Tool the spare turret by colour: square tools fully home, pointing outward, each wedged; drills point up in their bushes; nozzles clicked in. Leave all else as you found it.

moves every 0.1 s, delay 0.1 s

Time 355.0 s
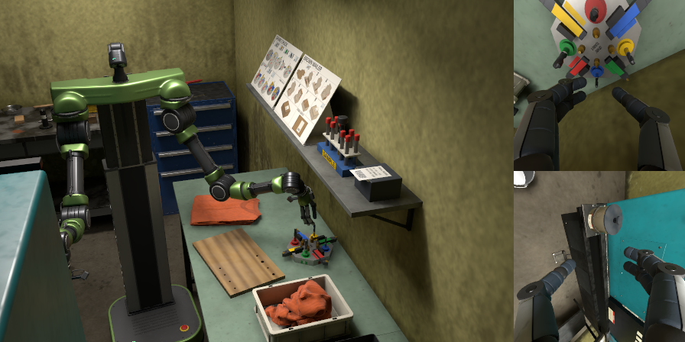C529 R343791550517574435520433429070t500456646i512543647m488543647e322766655 L561809715534593488536499593034t500526646i512475647m488474647e460781741

L512499508468445494500t500483494i500514496m500514496
L511499508466446497500t500496499i500503499m500503499
L511499508465447499500t500505502i500498501m500498501
L511498507464448501500
L512499508464449504500
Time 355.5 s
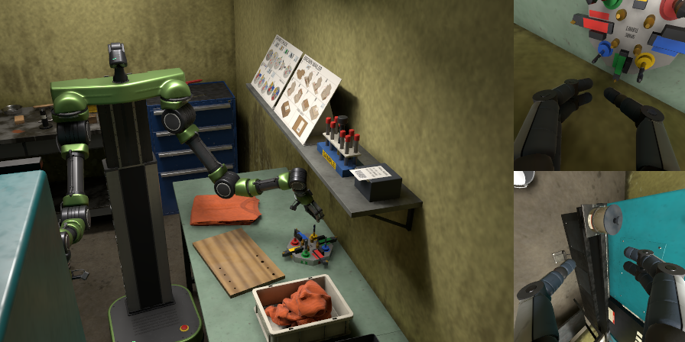C529 R343791550517574435520433429070t500456646i512543647m488543647e322766655 L567810718555582483458545579019t500517644i512481645m488481645e466778743

L512498508464450507500
L512498507465450510500
L512499507465450512500
L512498507467449511500
L512499507469447510500
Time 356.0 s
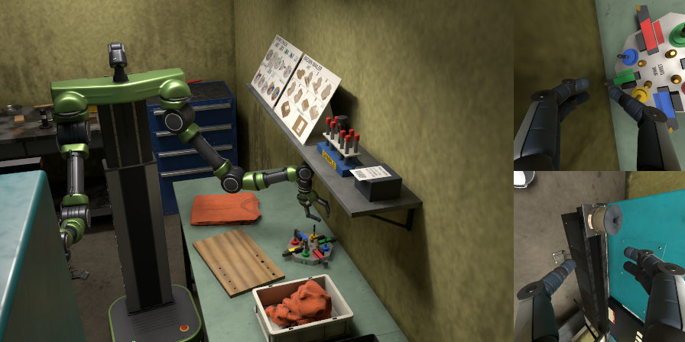C529 R343791550517574435520433429070t500456646i512543647m488543647e322766655 L573809721559579485420559496028t500523646i512478646m488478646e473774749

L511499506471446508500
L511502505472445506500
L511511505474445504500
L511523505475444504500
L511537505477445504500
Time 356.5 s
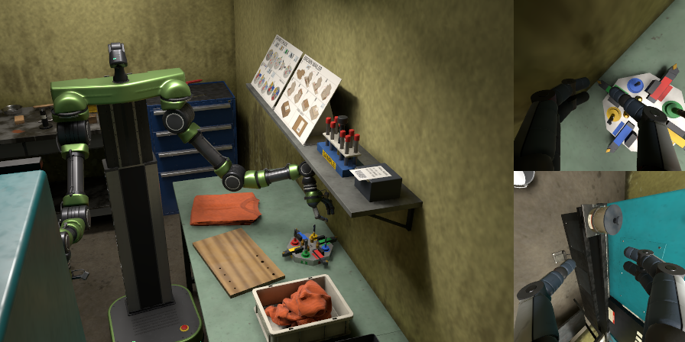C529 R343791550517574435520432429070t500456646i512543647m488543647e322766655 L580811724557582498454530417028t500523646i512478646m488478646e472775753

L511546505479446504500
L509549504484451506500
L506545503489459507500
L505533502494472504500
L504521502497484501500
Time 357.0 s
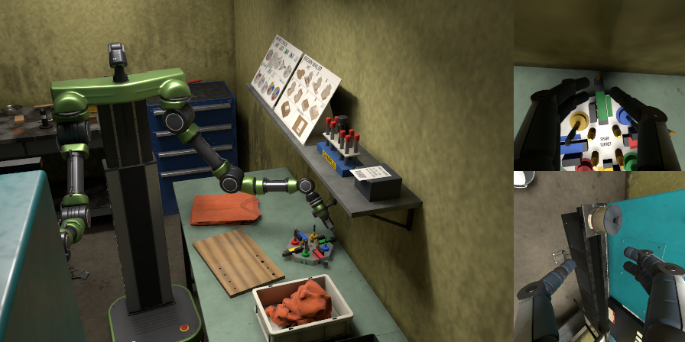C529 R343791550517574435520433429070t500456646i512543647m488543647e322766655 L584830726543589514528502404028t500523646i512478646m488478646e471776752

hold
L500502502
L499499501500500499500
hold
hold
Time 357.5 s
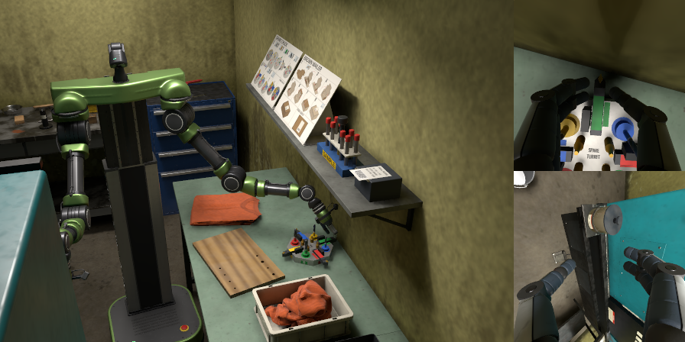C529 R343791550517574435520432429070t500456646i512543647m488543647e322766655 L586836726540590518541500409028t500523646i512478646m488478646e472775750

hold
hold
L498499501
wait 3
L500503500
L500507500
L501513501500499500500
L500515501
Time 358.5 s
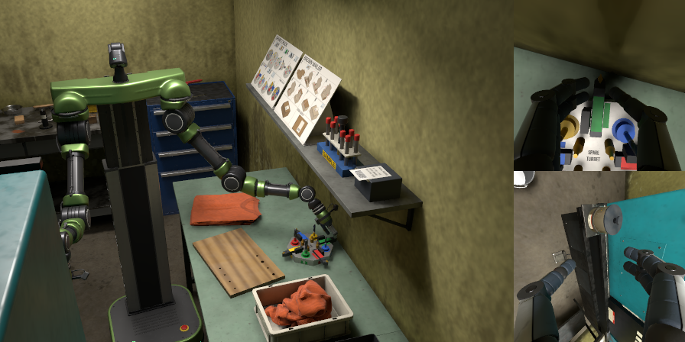C529 R343791550517574435520433429070t500456646i512543647m488543647e322766655 L586837726540590518541500409028t500523646i512478646m488478646e472775750

L500515501
L500512501
L500507501
hold
hold
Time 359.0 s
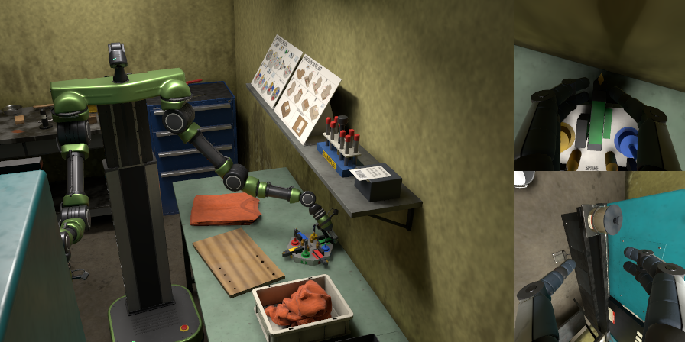C529 R343791550517574435520433429070t500456646i512543647m488543647e322766655 L587844726540590518542500409028t500523646i512478646m488478646e474773750

hold
Lt500496500i500504500m500504500
Lt500495500i500505500m500505500
Lt500495500
Lt500495500i500505500m500505500
Lt500495500i500505500m500505500
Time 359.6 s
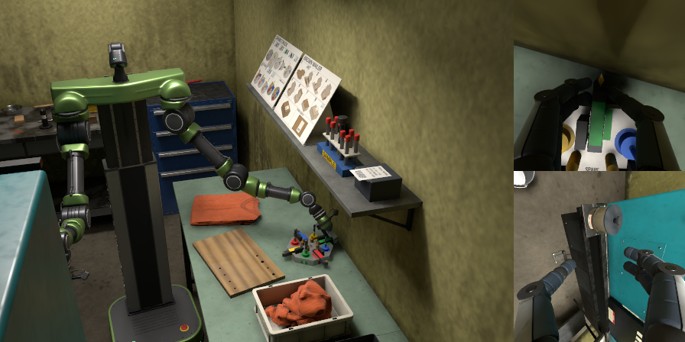C529 R343791550517574435520433429070t500456646i512543647m488543647e322766655 L587844726540590518542500409021t500520646i512481647m488481646e475773750

Lt500500499i500505500m500502500
Lt500496498i500502499m500503499
Lt500490496i500506497m500507497
L498499500t500484494i500509496m500510496
L497498500t500484494i500510496m500510496
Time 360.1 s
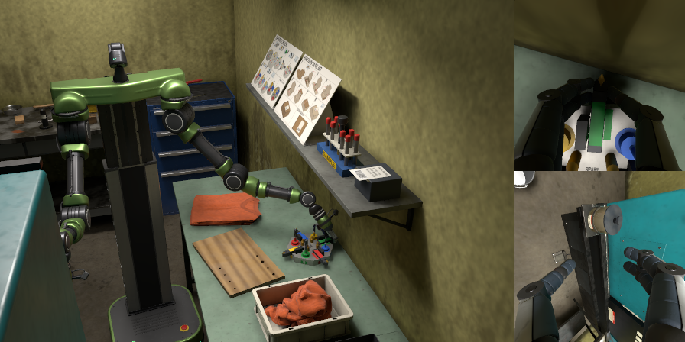C529 R343791550517574435520433429070t500456646i512543647m488543647e322766655 L587844726540590518542500409016t500518645i512484647m488484647e475773750

L496498499m500511496
L496498499i500511496
hold
hold
hold
